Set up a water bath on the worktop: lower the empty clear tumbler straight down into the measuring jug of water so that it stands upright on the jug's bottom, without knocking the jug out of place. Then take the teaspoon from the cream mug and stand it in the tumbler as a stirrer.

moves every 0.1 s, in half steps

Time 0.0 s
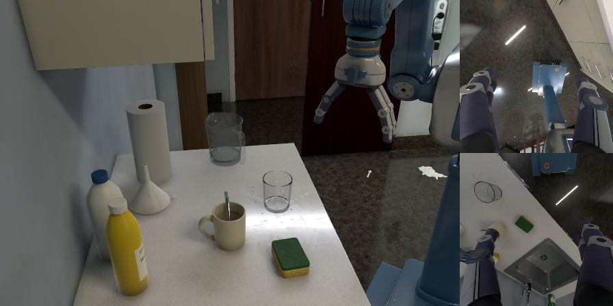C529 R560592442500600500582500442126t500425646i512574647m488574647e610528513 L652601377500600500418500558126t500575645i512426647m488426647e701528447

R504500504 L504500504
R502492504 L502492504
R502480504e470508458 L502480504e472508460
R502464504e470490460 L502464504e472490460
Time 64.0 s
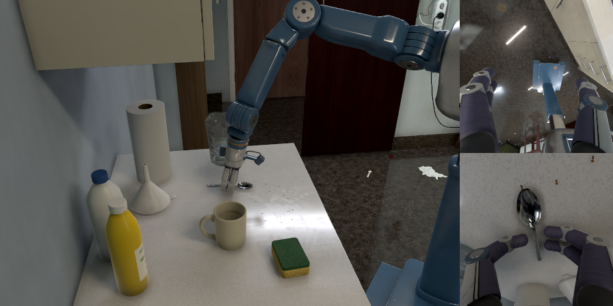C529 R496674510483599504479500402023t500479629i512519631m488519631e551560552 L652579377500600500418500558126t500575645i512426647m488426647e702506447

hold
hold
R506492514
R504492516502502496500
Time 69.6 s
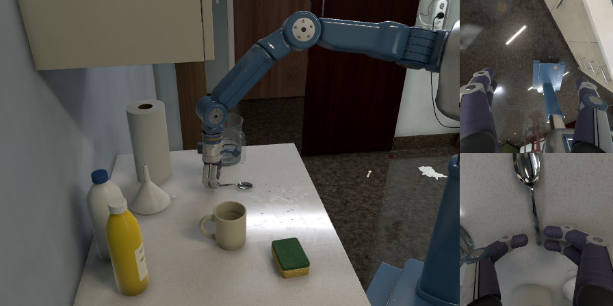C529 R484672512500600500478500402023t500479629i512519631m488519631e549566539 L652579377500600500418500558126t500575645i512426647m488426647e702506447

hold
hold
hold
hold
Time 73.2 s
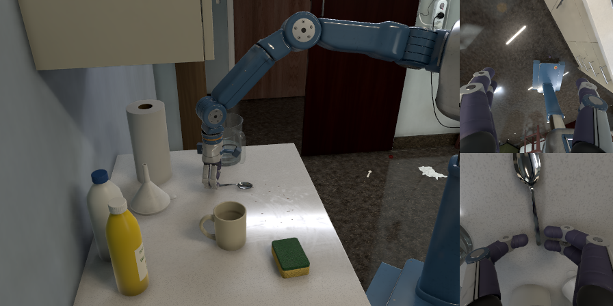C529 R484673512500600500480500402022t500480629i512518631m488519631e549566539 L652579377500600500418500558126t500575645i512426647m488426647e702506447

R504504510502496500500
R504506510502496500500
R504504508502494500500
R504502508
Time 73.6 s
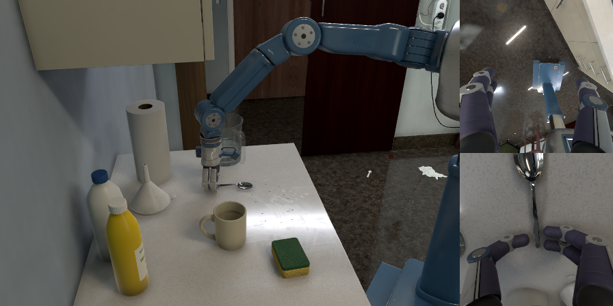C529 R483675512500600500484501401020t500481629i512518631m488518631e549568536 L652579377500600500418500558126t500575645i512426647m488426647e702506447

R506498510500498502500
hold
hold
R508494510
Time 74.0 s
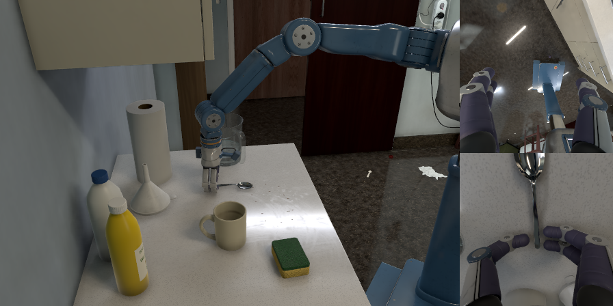C529 R483676512500600500485500401020t500481629i512518631m488518631e549569536 L652579377500600500418500558126t500575645i512426647m488426647e702506447

hold
R508494510502500500500t500504500i500495500m500495500
hold
Rt500504500i500495500m500495500
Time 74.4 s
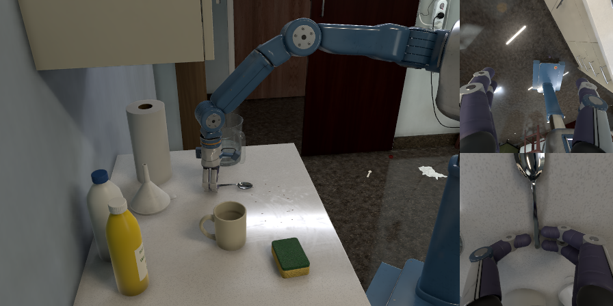C529 R483676512500600500485500401013t500484629i512514630m488514630e549569536 L652579377500600500418500558126t500575645i512426647m488426647e702506447

Rt500503500i500495500m500495500
Rt500503500i500495500m500495500
Rt500503500i500495500m500495500
Rt500504500i500495500m500495500
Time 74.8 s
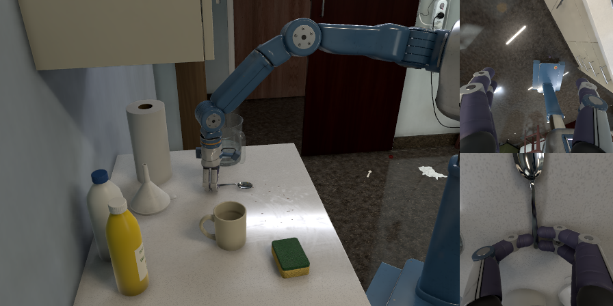C529 R483676512500600500485500401005t500487629i512509630m488509630e549569536 L652579377500600500418500558126t500575645i512426647m488426647e702506447

Rt500504500i500495500m500495500
Rt500500499i500500499m500499499
Rt500502497i500499498m500498498
hold
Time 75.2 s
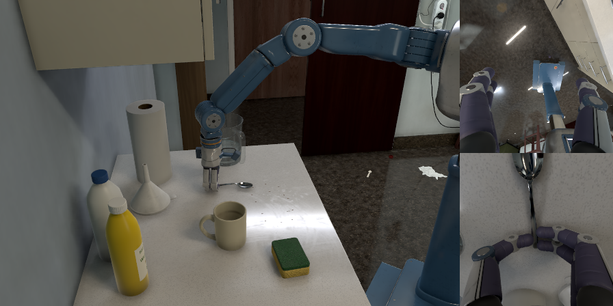C529 R483676512500600500485500401004t500487629i512508630m488508630e549569536 L652579377500600500418500558126t500575645i512426647m488426647e702506447

Rt500504498i500497499m500497499
hold
Ri500498500
hold
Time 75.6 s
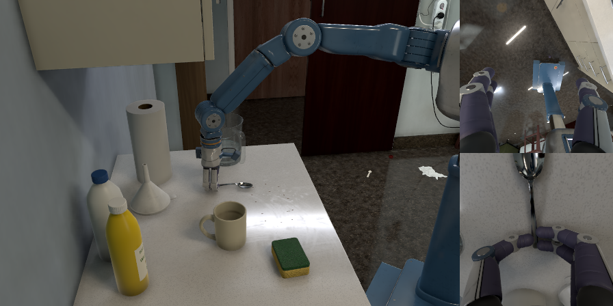C529 R483676512500600500485500401003t500488629i512508630m488508631e549569536 L652579377500600500418500558126t500575645i512426647m488426647e702506447

hold
R508490510
R508486510
R506480510
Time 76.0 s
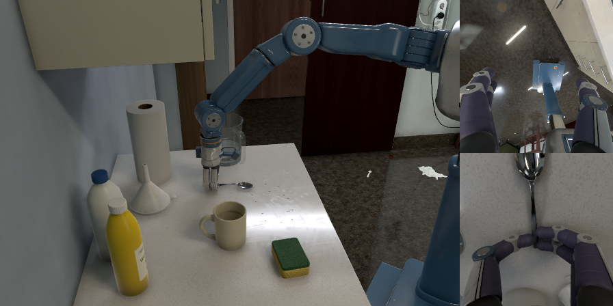C529 R483675512500600500485500401003t500488629i512508630m488508631e549568536 L652579377500600500418500558126t500575645i512426647m488426647e702506447

R506474510
R508472510
R510472512
R512466512
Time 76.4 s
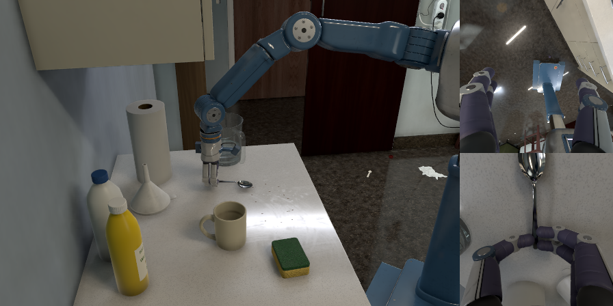C529 R483671512500600500485500401003t500488629i512508631m488508631e549566538 L652579377500600500418500558126t500575645i512426647m488426647e702506447

R514458512
R516450510
R518444510
R522442512
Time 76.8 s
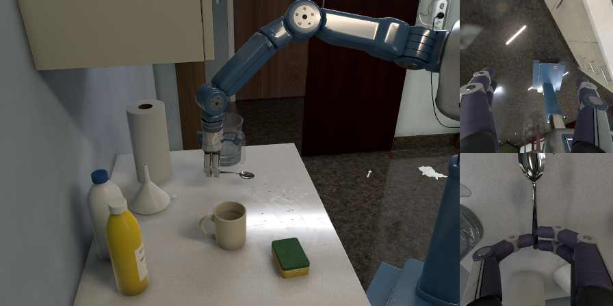C529 R485662512500600500485500401003t500488629i512508631m488508631e550560544 L652579377500600500418500558126t500575645i512426647m488426647e702506447

R522442512
R522442512
R522442512502502498500
R522442512
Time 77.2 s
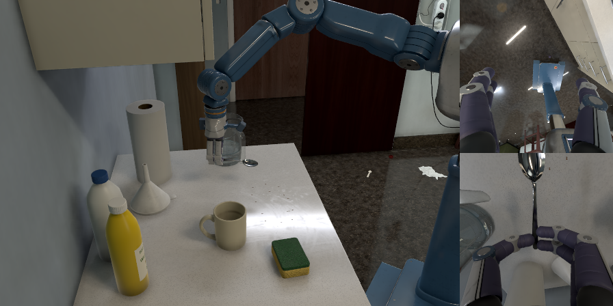C529 R487652512500600500485500401003t500488629i512508631m488508631e553555551 L652579377500600500418500558126t500575645i512426647m488426647e702506447

R522442512t500502499i500497498m500497498
R522442512
R524444512
R522454514
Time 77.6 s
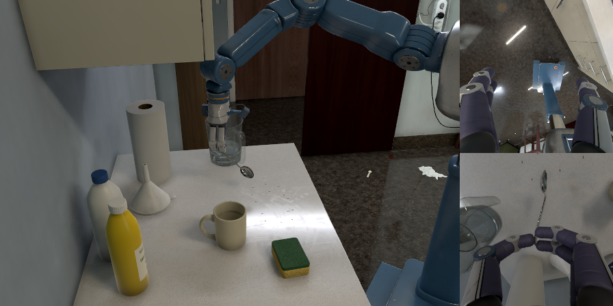C529 R490641511500600500485500401000t500490628i512506629m488506629e555552557 L652579377500600500418500558126t500575645i512426647m488426647e702506447

R518464514t500502499
R514478514t500502499i500499500m500499500
hold
Rt500501500i500499500m500499500
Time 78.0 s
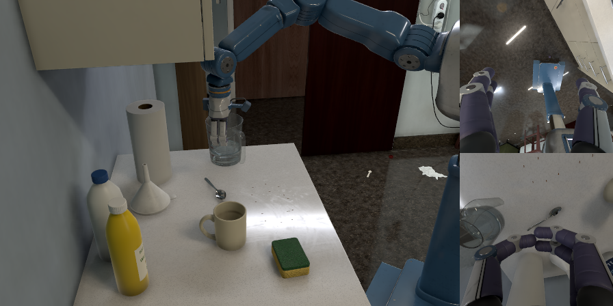C529 R491638511500600501485501401000t500492627i512505629m488505629e556551559 L652579377500600500418500558126t500575645i512426647m488426647e702506447

Rt500501500i500499500
Ri500499500m500499500
Rt500501500i500499500
Ri500499500m500499500
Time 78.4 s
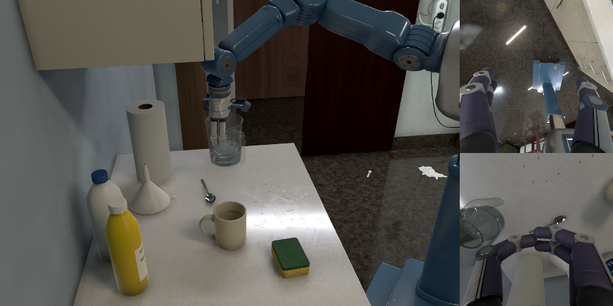C529 R491638511500600501485501401000t500492628i512504629m488504629e556551559 L652579377500600500418500558126t500575645i512426647m488426647e702506447

Rt500501500
Ri500499500m500499500
Rt500501500
Ri500499500m500499500
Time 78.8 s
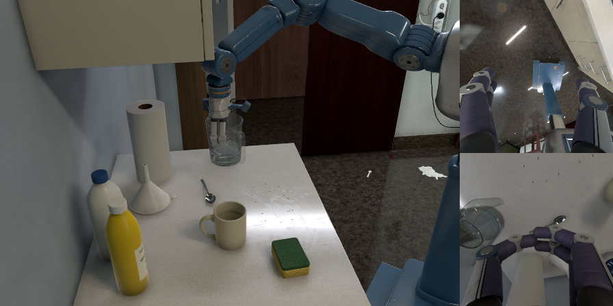C529 R491638511500600501485501401000t500493628i512504629m488504629e556551559 L652579377500600500418500558126t500575645i512426647m488426647e702506447

Rt500501500
Ri500499500m500499500
hold
Rt500501500
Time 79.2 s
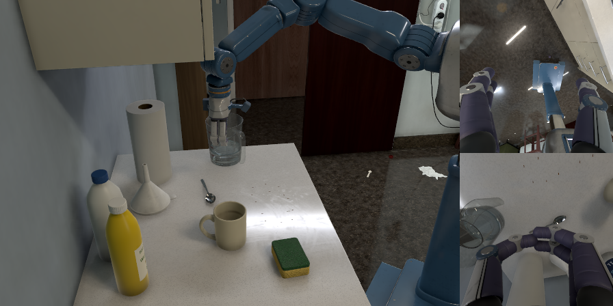C529 R491638511500600501485501401000t500493628i512503630m488503630e556551559 L652579377500600500418500558126t500575645i512426647m488426647e702506447

Ri500498500m500498500
hold
Ri500499500m500499500
Rt500501500
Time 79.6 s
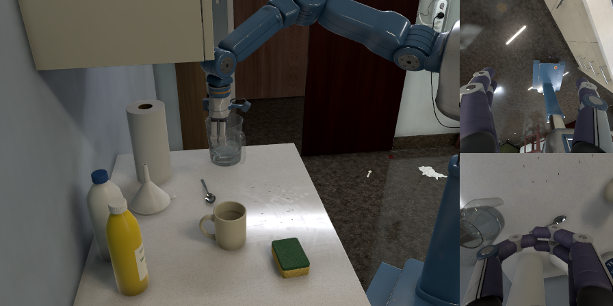C529 R491638511500600501485501401000t500493629i512503630m488503630e556551559 L652579377500600500418500558126t500575645i512426647m488426647e702506447

hold
hold
hold
hold
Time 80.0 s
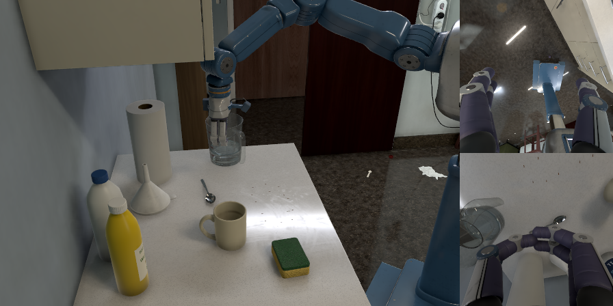C529 R491638511500600501485501401000t500493629i512503630m488503630e556551559 L652579377500600500418500558126t500575645i512426647m488426647e702506447

hold
hold
hold
hold
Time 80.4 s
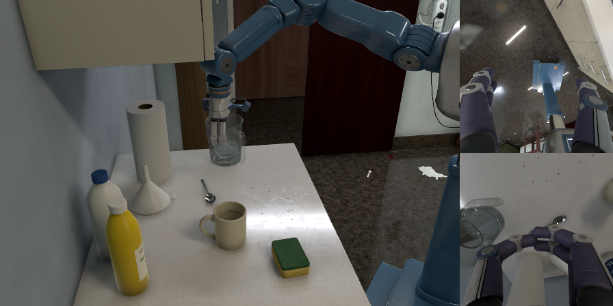C529 R491638511500600501485501401000t500493629i512503630m488503630e556551559 L652579377500600500418500558126t500575645i512426647m488426647e702506447

hold
hold
hold
hold
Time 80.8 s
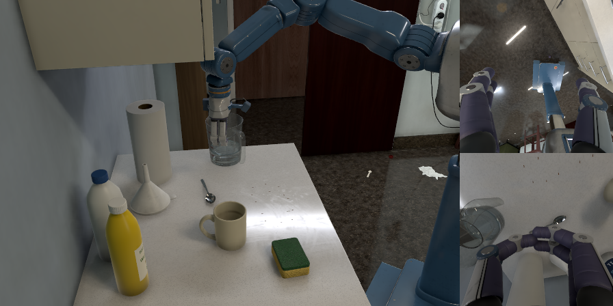C529 R491638511500600501485501401000t500493629i512503630m488503630e556551559 L652579377500600500418500558126t500575645i512426647m488426647e702506447

hold
hold
hold
hold
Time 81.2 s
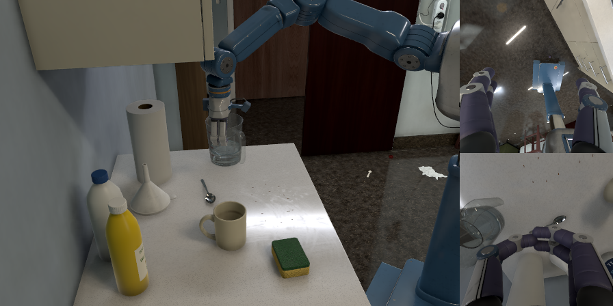C529 R491638511500600501485501401000t500493629i512503630m488503630e556551559 L652579377500600500418500558126t500575645i512426647m488426647e702506447

hold
hold
hold
hold
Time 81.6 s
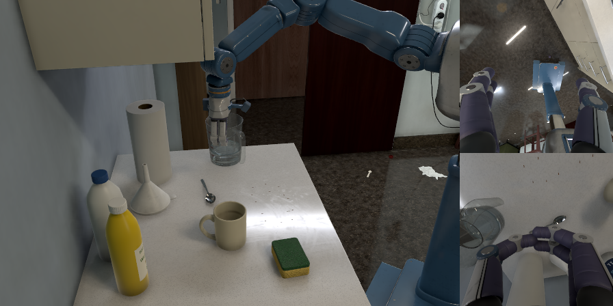C529 R491638511500600501485501401000t500493629i512503630m488503630e556551559 L652579377500600500418500558126t500575645i512426647m488426647e702506447

hold
hold
hold
hold
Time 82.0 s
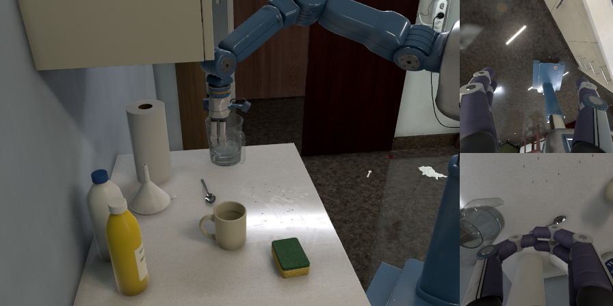C529 R491638511500600501485501401000t500493629i512503630m488503630e556551559 L652579377500600500418500558126t500575645i512426647m488426647e702506447

hold
hold
hold
hold
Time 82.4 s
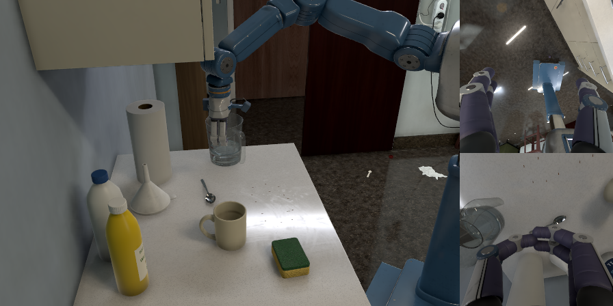C529 R491638511500600501485501401000t500493629i512503630m488503630e556551559 L652579377500600500418500558126t500575645i512426647m488426647e702506447

hold
hold
hold
hold
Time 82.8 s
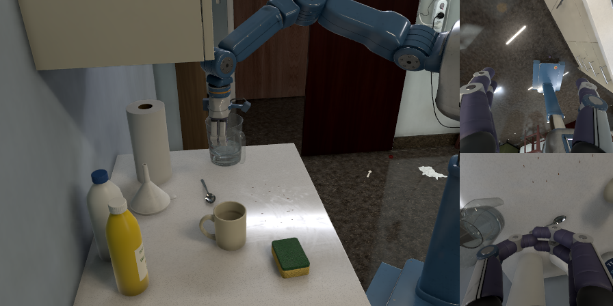C529 R491638511500600501485501401000t500493629i512503630m488503630e556551559 L652579377500600500418500558126t500575645i512426647m488426647e702506447

hold
hold
hold
hold
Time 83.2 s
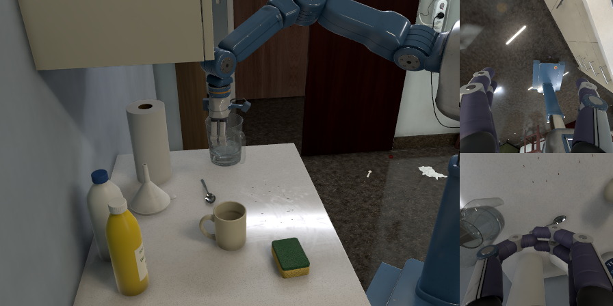C529 R491638511500600501485501401000t500493629i512503630m488503630e556551559 L652579377500600500418500558126t500575645i512426647m488426647e702506447

hold
hold
hold
hold
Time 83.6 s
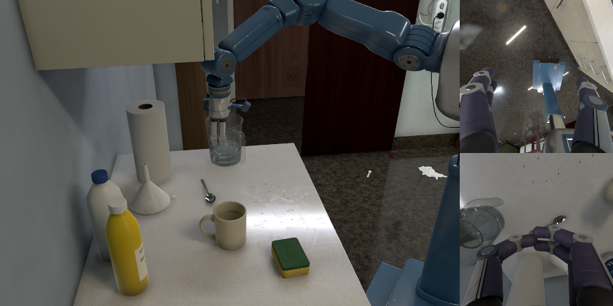C529 R491638511500600501485501401000t500493629i512503630m488503630e556551559 L652579377500600500418500558126t500575645i512426647m488426647e702506447

hold
hold
hold
hold
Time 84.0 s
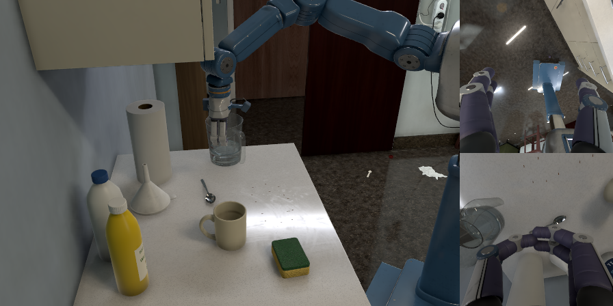C529 R491638511500600501485501401000t500493629i512503630m488503630e556551559 L652579377500600500418500558126t500575645i512426647m488426647e702506447

hold
hold
hold
hold
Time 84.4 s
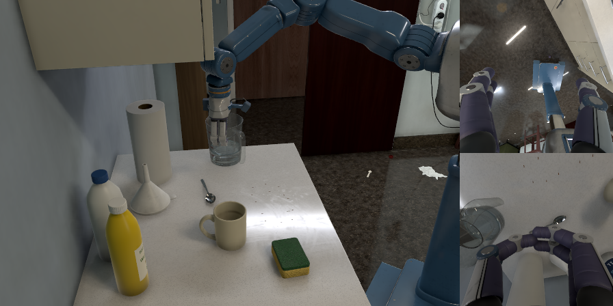C529 R491638511500600501485501401000t500493629i512503630m488503630e556551559 L652579377500600500418500558126t500575645i512426647m488426647e702506447

hold
hold
hold
hold
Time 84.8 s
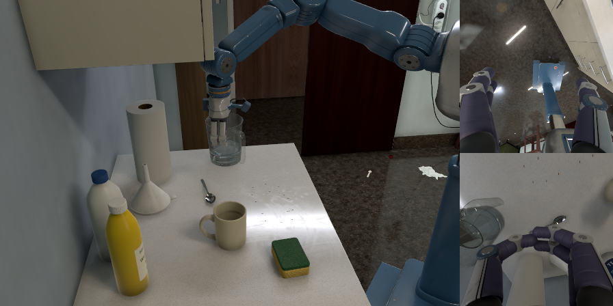C529 R491638511500600501485501401000t500493629i512503630m488503630e556551559 L652579377500600500418500558126t500575645i512426647m488426647e702506447

hold
hold
R510498514500506500500
R508502512500510500500t500497500i500505500m500505500
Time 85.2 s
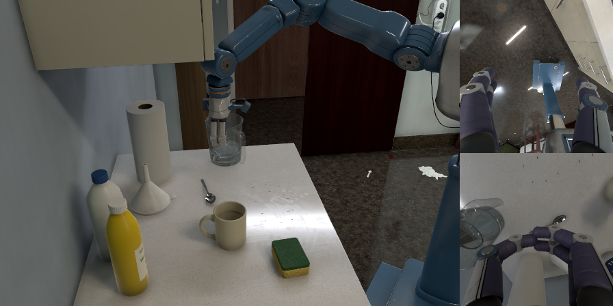C529 R491638511500600500483500401000t500493629i512503630m488503630e556551559 L652579377500600500418500558126t500575645i512426647m488426647e702506447

R504508510498518500500t500490502i500512501m500512501
R500514508498526502500t500488501i500515500m500515500
R498518506498534502500
R496522506498538502500i500507500m500507500
